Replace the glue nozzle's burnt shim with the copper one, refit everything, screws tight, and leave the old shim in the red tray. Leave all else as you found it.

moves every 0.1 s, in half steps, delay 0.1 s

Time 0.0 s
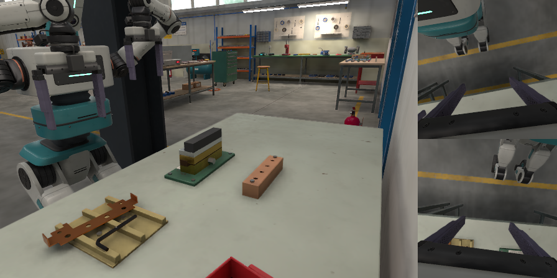C519 R416547421500600500556500583128e344491403 L442529513500600500556500583128e457475585

hold
B503500500
B512500501
B524500502
B536500503
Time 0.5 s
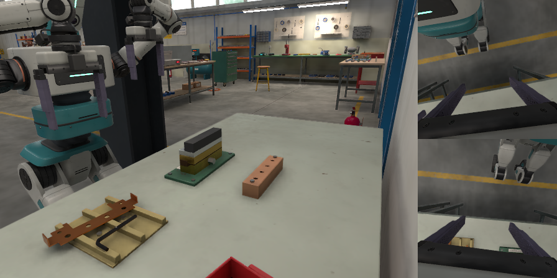C519 R420547419500600500556500583128e348491401 L446529510500600500556500583128e461475582

B545500503
B553500504
B559500504
B562500504
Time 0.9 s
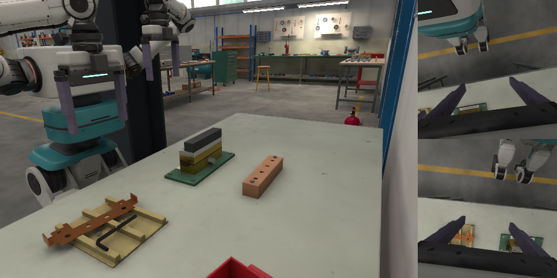C519 R440547407500600500555500583128e369491388 L466529498500600500555500584128e480475571

B563501505
B562501505
B559500504
B553500504
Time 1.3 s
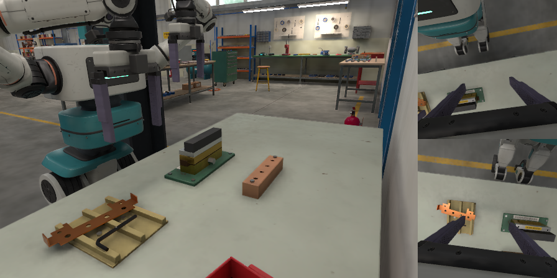C519 R465547393500600500554500584128e394491373 L490529484500600500554500584128e502475557

B545500503
B536500503
B526500502
B514500501
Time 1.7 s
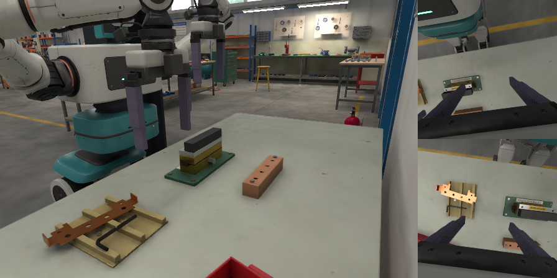C519 R481547384500600500553500585128e409491364 L504529476500600500553500585128e516475549

hold
hold
hold
hold
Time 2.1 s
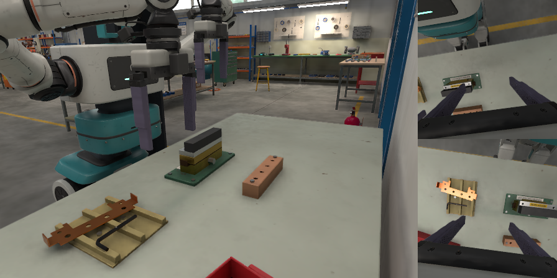C519 R481547384500600500553500585128e410491363 L504529476500600500553500585128e517475549

hold
hold
R487500478 L496508484500484500460
R471500452 L496516469500468500460
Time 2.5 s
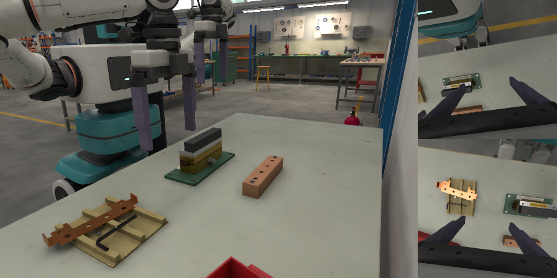C519 R480547382500600500553500585128e408492362 L504529475500600500549500587128e517475547

R460502433 L492520462500462500460
R454500427 L492520462500462500460
R459500436 L495518462500462500460e492484466
R469500451 L495518462500462500500e488484468
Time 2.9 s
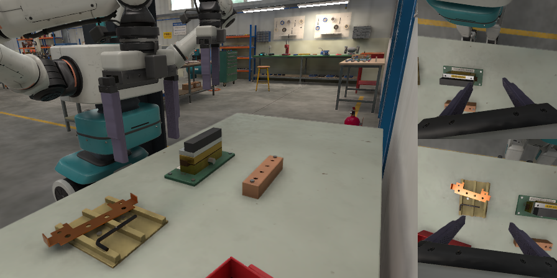C519 R471547367500600501553499585128e398496359 L503534466500600500521500598088e516472539

R485500474 L493518463500462500500
R496500493 L494518465498462501500
L494518465497462499500
L493518463499462498500
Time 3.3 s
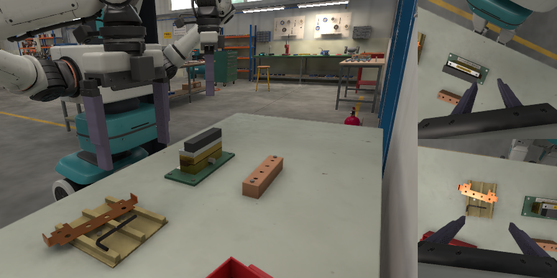C519 R469547364500600500553500585128e396497359 L501538458500600500492500600056e514470532

L495518462500462500500
L495518462500462500500e487490464
R500500500 L493520463498462501500e485488465
L493518463498464501500
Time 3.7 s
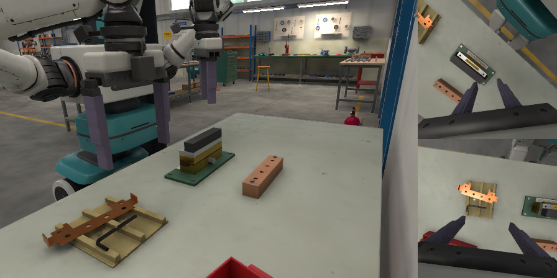C519 R469547364500600500553500585128e396496359 L500542450500600500463500593056e511468523

L495518462500464500500
L493518463499462498500
L493518463499462498500
L493520463498462501500
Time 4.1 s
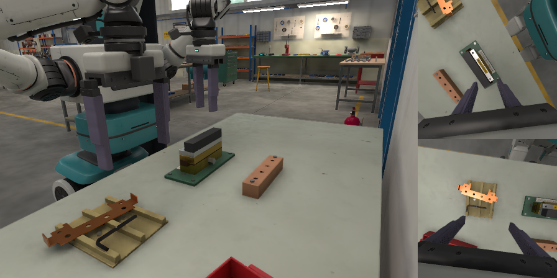C519 R469547364500600500553500585128e396496359 L498546441500600500438500578056e508467515

L493526463498462501500
L496532464500464500500
L495550467500468500500e487508460
L496566473497472499500
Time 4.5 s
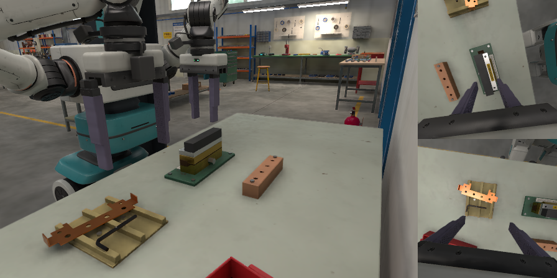C519 R469547364500600500553500585128e396496359 L497554434500600501419499558056e505469506

L496562484499484498500
L500548496500494500500
L500528500
hold
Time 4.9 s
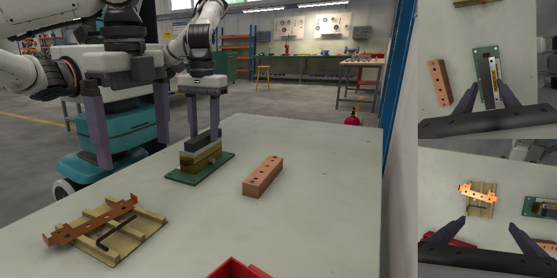C519 R469547364500600500553500585128e396496359 L497565432500600500414500551056e506472501

hold
hold
L500498500500500500467
hold
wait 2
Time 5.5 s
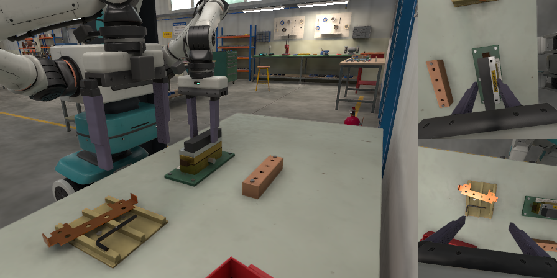C519 R469547364500600500553500585128e396496359 L497565432500600500414500551050e506472501

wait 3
L500500500500500500493
L500502500500500500504
L501502497
L501486497
L499458498
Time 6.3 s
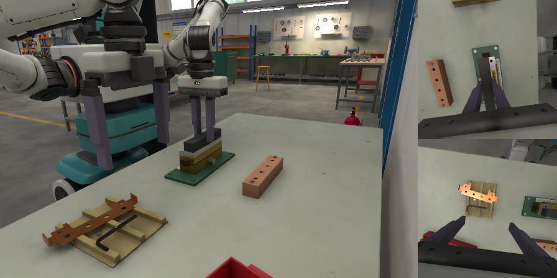C519 R469547364500600500553500585128e396496359 L497565431500600500414500551028e506472501

L504444522
L513454558
L521474586e514472587
L525490599e514480596
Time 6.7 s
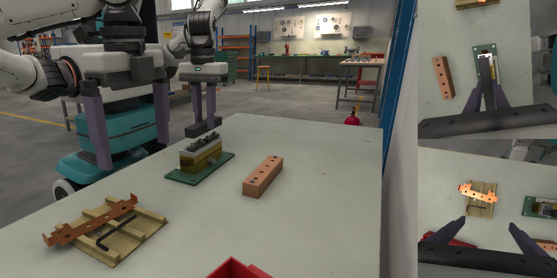C519 R469547364500600500553500585128e396496359 L499555440500600500414500551029e507466515

L525500604e516490599
L526502606e514498600
L526504606e511506602
L526506606e510516605
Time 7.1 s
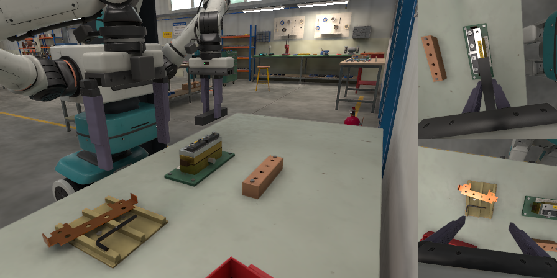C519 R469547364500600500553500585128e396497359 L504554463500600499414500551029e510465538

L523518600e520540602
L522540589e531562589
L518568567e537570560
L510590538e539570525
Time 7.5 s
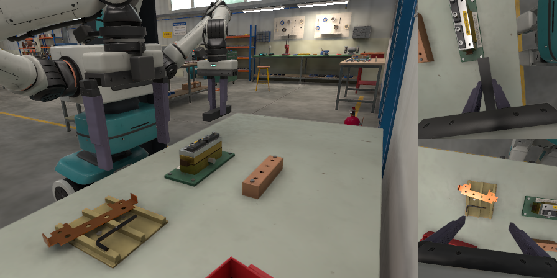C519 R469547364500600500553500585128e396496359 L509561483500600499414500551029e516478557

L503594514e535556498
L502580504e530548489
L500558500e525542492
L500538500e513526496
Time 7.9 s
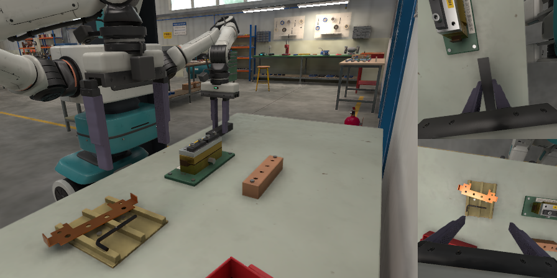C519 R469547364500600500553500585128e396496359 L510580487500600501414499551029e523489556

L500520500
hold
hold
hold
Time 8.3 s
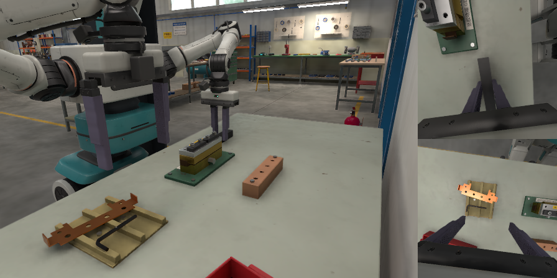C519 R469547364500600500553500585128e396497359 L510583487500600500414500551029e524490556

L500500500
hold
hold
hold
L500500500500500500514
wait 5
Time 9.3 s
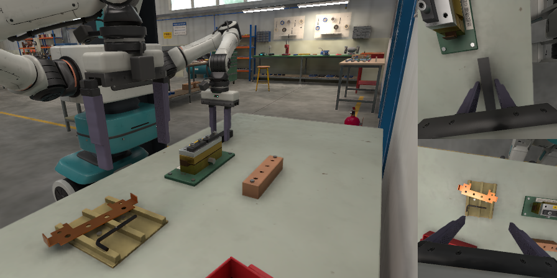C519 R469547364500600500553500585128e396497359 L510583487500600500414500551043e524490556

L500490500
L500462500
L498434496500502500500
L497412490500504500500
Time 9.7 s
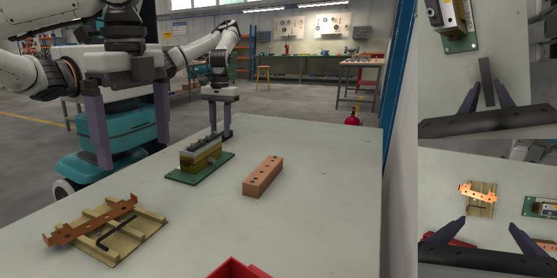C519 R469547364500600500553500585128e396497359 L510575486500600500414500552043e522488558

L496406475500512500500e482460491
L494418452500524500500
L490440431500532500500
L488468423501536502500
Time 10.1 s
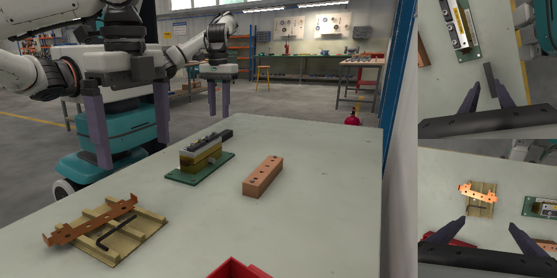C519 R469547364500600500553500585128e396497359 L508557476500600500424500565043e520480550

L489486420500538500500
L489496420500538500500e502492419
L488498419500536500500
L488498419498536501500
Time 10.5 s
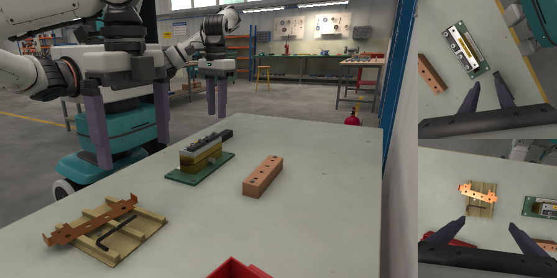C519 R469547364500600500553500585128e396497359 L506555459500600501446499584043e520478531

L491506424497536499500
L493522436497530499500
L494536452498522501500
L498538474
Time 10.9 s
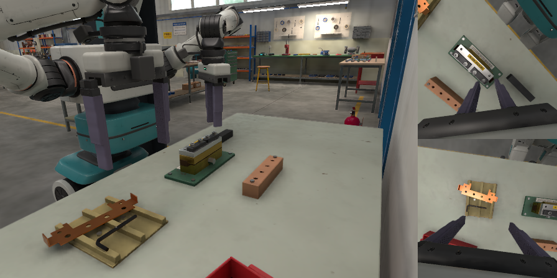C519 R469547364500600500553500585128e396497359 L504560444499600500466499594043e520482517

L499532494499502498500
hold
hold
hold
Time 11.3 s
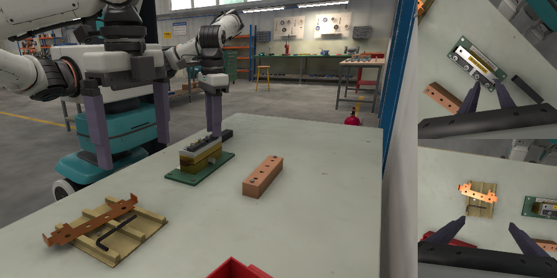C519 R469547364500600500553500585128e396497359 L504564443500600500467500595043e521484515

hold
L500500500500500500460
L500500500500500500460
L500500500500500500460
hold
L500500500500500500472
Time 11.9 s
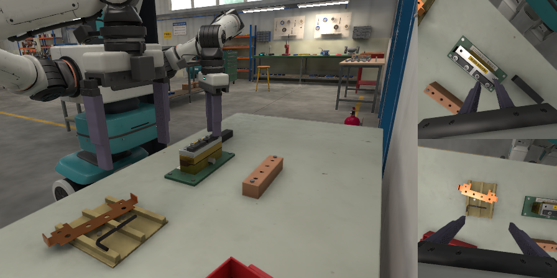C519 R469547364500600500553500585128e396497359 L504564443500600500467500595017e521484515

hold
L501500502500486500500e496492502
L501500502500450500500
L501502502500422500500
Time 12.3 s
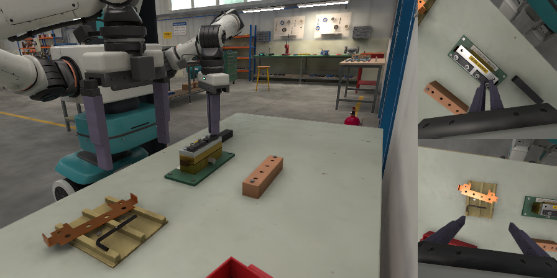C519 R469547364500600500553500585128e396497359 L504564443500600500458500591011e520482516

L500502500500412500500e483474497
L500502500500422500500
L500502500500458500500
hold
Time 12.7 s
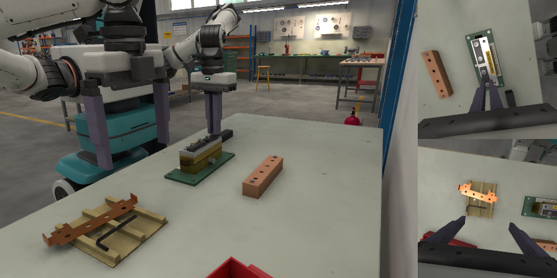C519 R469547364500600500553500585128e396497359 L504564443500600500415500553011e517478515

hold
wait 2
L498502501500500500510
hold
hold
